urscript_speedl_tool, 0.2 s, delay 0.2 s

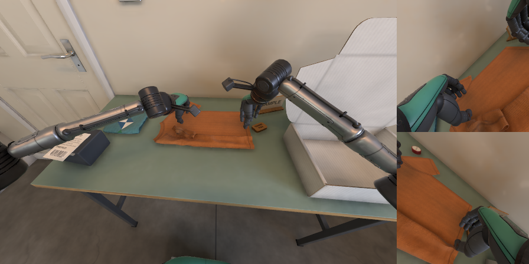R 167 357 405, -1 99 -14, 10 14 98, 30, tips 15 24 124, 21 69 125, 4 69 125, -13 70 122, -28 72 109. L -67 353 448, 4 96 29, -28 28 -92, 37, tips 15 -20 124, 21 -72 126, 4 -72 125, -13 -73 122, -27 -75 109. Base. Head 7 33. Camera 426, -2 71 71, 100 2 0

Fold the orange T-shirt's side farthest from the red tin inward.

speedl(in_tool([0.000, 0.000, 0.000, 0.00, 0.00, 0.00]), a=5) # right
rq_move(176) # right
set_thumb([0.000, 0.000, 0.000]) # right
set_index([0.000, 0.000, 0.000]) # right
set_middle([0.000, 0.000, 0.000]) # right
set_ring([0.000, 0.000, 0.000]) # right
set_little([0.000, 0.000, 0.000]) # right
speedl(in_tool([0.000, 0.077, -0.012, -0.06, -0.02, 0.01]), a=5) # left
rq_move(179) # left
set_thumb([0.000, -0.018, -0.005]) # left
set_index([0.000, 0.015, -0.005]) # left
set_middle([0.000, 0.011, 0.000]) # left
set_ring([0.000, 0.000, 0.000]) # left
set_little([0.000, 0.000, 0.000]) # left
set_base([0.000, 0.000, 0.00])
set_head([0.00, 0.00])
